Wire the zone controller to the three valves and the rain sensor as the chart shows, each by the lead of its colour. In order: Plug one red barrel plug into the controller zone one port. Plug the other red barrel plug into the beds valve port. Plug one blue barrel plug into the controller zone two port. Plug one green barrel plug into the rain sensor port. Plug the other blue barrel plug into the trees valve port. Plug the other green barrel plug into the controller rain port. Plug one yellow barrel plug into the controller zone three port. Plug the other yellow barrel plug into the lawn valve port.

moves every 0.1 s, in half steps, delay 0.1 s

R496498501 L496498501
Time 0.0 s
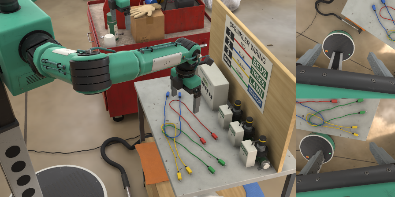C539 R525715510501600500557499418110e457638451 L462699634500600500558500418110e400655702

B502500494
B507501479
B513502461
B518502449
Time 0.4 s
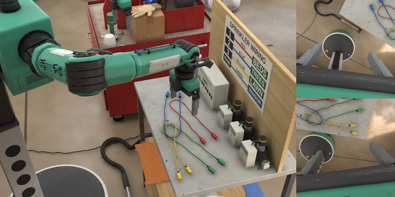C539 R524715505501600500553499415110e455638449 L466698630500600500555500416110e404655701

B518502447
B515501456
B509501473
hold
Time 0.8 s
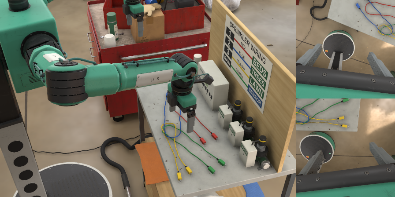C539 R520716487500600500541500409110e442638440 L480699619500600500543500410110e428655697

hold
R494494502
hold
hold
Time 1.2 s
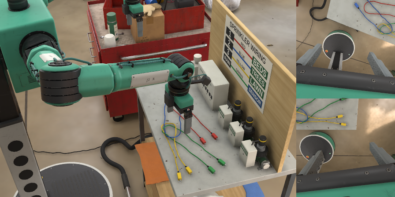C539 R518715486501600500541499409110e440638439 L479698618500600500542500409110e431655697

hold
hold
hold
hold
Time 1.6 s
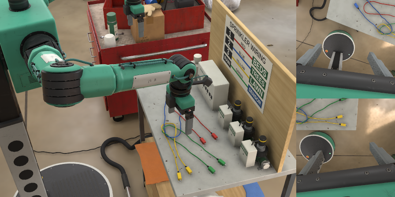C539 R519715486500600500541500409110e440638439 L479699618500600500542500409110e431655696

R496500498499502498500
R502508492499506498500e502512496
R503516483498510494500e499520491
R505524475496514491500e494524487
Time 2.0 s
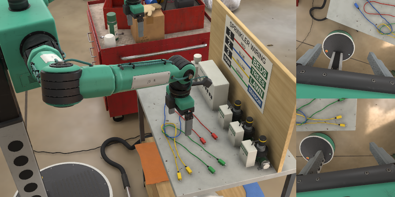C539 R519717484501600499538499407110e440638439 L479699618500600500542500409110e431655696

R506530469495518489500e494534485
R507540468495522486500e493542483
R511548470496526483500e492546481
R512556472496526481500e496552483
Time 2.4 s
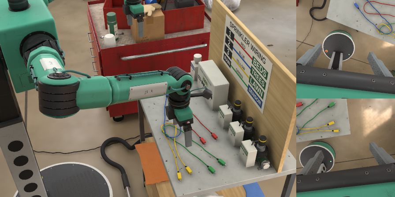C539 R521724478510599495524493403110e438644436 L479699618500600500542500409110e431655697

R517558479496524481500e499556484
R519560489498524480500e503560486
R520558501500522478500e508562490
R521556512501518477500e510558493
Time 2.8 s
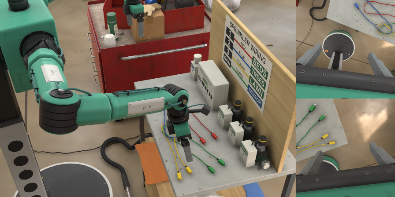C539 R526737473522597491504490401110e437655433 L479699618500600500542500409110e431655697

R520552522503514476500e513552498
R522546531506512477500e518550502
R522538536507510478500e519544504
R521528541506506481500e523536506
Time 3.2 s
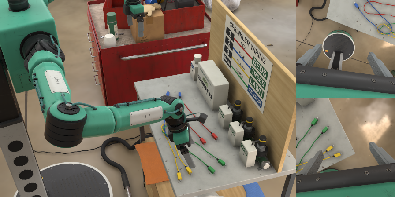C539 R531748478537592491493493401110e439665432 L479699618500600500542500409110e431655697

R517524539506504484500e525530507
R515516536507502485500e522524507
R512512531506500488500e517518507
R506506523503500491500e513512505
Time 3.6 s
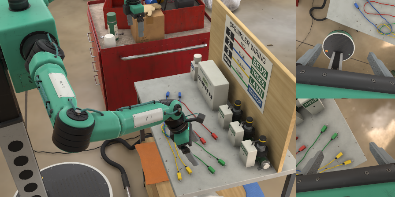C539 R535754486547588494489499401110e443671433 L479699618500600500542500409110e431655697

R500502514e509508503
Re507506500
hold
hold
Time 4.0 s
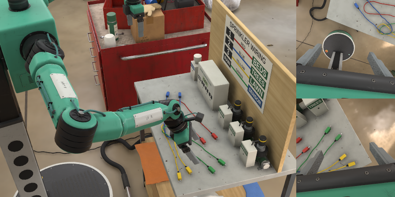C539 R536754488550587494489500401110e444673434 L479699618500600500542500409110e431655697

hold
hold
R496496501
hold
R496496501
R496496501
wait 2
R504496517500508500460 L485498513
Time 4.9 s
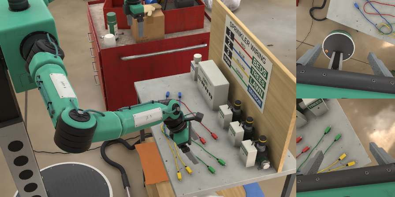C539 R536754488550587494489500401110e444672433 L479699618500600500542500409110e431655697

R514496534500516500460 L471498525
R521498556500524500460 L454500542
R529502570500532500460 L440500554
R535512585499542498468e597560567 L428498564
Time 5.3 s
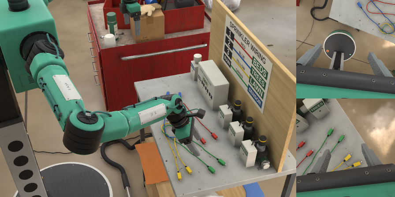C539 R538754494548587490479500402066e450677437 L474699623500600500542500409110e427655702

R539520595499548498500e605568585 L423498568
R543530597499548498500e604572601 L423498568
R539542595500550500500e596568611 L426498566
R538546593499550498500e587568622 L434498555
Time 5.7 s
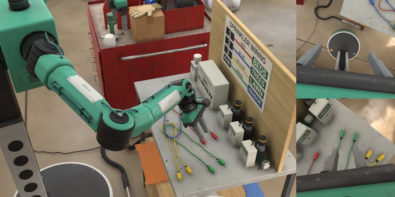C539 R547759513543587475449500414034e471691453 L459699636501600500542500409110e413657716

R535546593499548498500e575562626 L446498545
R530550586500546500500 L459498533
R529546577500542500500 L473498524
R524544563499536498500 L485498510
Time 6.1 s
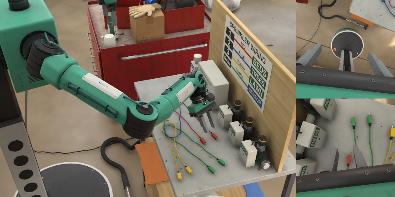C539 R555770532531587461422500438034e486704478 L448699646500600500542500409110e401658724

R517538549499528498500
R511530534501518497500
R508520522502510499500 L497498499
R501510509
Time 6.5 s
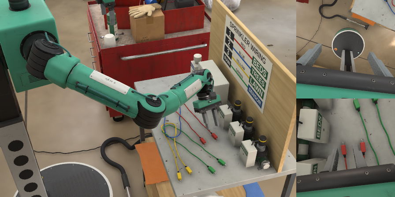C539 R559778543522587455410500456034e491711496 L447699648500600500542500409110e399658725

hold
hold
hold
R500498500
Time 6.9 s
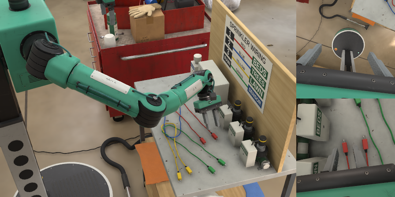C539 R560780544521587455410500457034e492712498 L447699648500600500542500409110e399658725

hold
L496498501
hold
hold
hold
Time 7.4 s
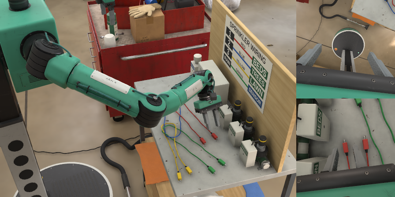C539 R560780545521587455410500457034e492712498 L447699648500600500542500409110e399658725

R498506497500500500512
R499516491 L497498499
R499528488
R499534488499498498500
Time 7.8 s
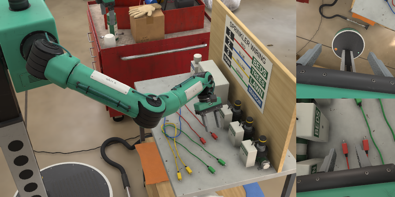C539 R560783543521587455410500457046e491712498 L447698648500600500542500409110e399658725

R500536493
R498532497e500508514
R498522501
R498512501
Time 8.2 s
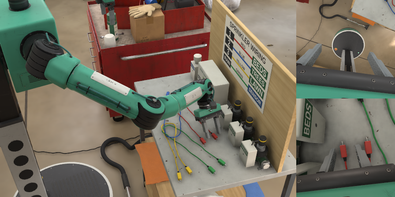C539 R561790542522586455410500457046e491715499 L447698648500600500542500409110e399658725

hold
R497500499
hold
hold
R497498499500500500460
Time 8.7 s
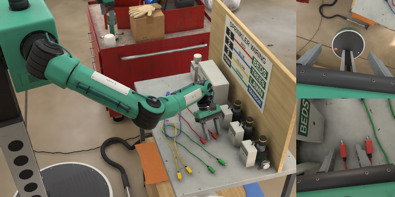C539 R561791542522586455410500457046e490715500 L447698648500600500542500409110e399658725

R497498499500500500460
R497498499500500500460
R499496498500500500477
hold
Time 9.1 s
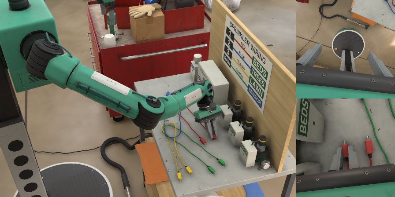C539 R560792542522587455410500457013e490715500 L447698648500600500542500409110e399658725

hold
R498496501
R498480501500498500500
R497462502500494500500
R495442511500482500500
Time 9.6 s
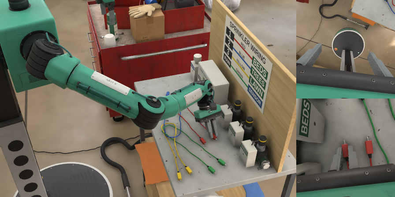C539 R561790542522587455410500456013e491715499 L447699648500600500542500409110e399658725

R493432525500470500500
R488436552500460500500
R481450581500454500500e514478513
R476472602498450501500
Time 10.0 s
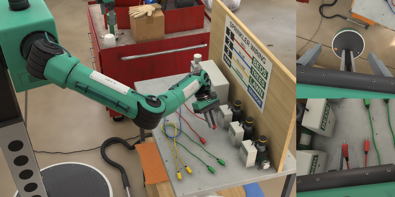C539 R560778548531587461421500439013e491710495 L447698647500600500542500409110e399658725

R475488607498448501500
R470496608500448500500
R470496608502450499500e510502542
R469496609500450500500e510500546
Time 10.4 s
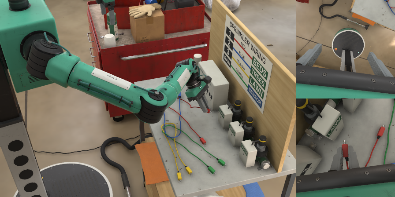C539 R555774570543586474448499414013e494709501 L447699648500600500542500409110e399658725

R470496608500448500500e510500549
R470498608501448502500e507502549
R470498608501450502500e506502551
R471500603500454500500e505504553
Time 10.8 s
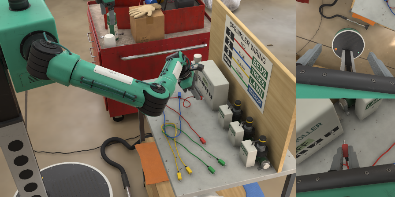C539 R549774593549587491483499401013e496709510 L447698648500600500542500409110e399658725

R477506594502456499500e502506549
R485518573502462499500e500508542
R495528552500470500500
R500532529500480500500
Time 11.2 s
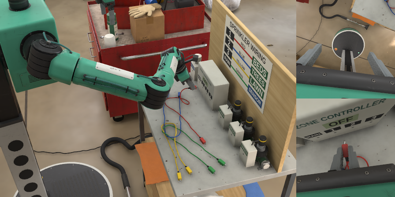C539 R545776613550587507515499401013e496710520 L447698648500600500542500409110e399658725

R505526511
R504514502503496501500
hold
R498498497500500500500
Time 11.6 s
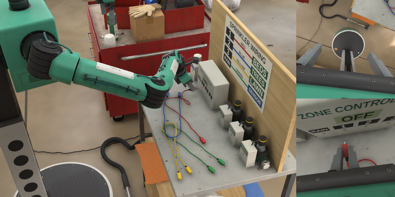C539 R546782617548587512524500403013e495712523 L447699648500600500542500409110e399658725

hold
hold
hold
hold
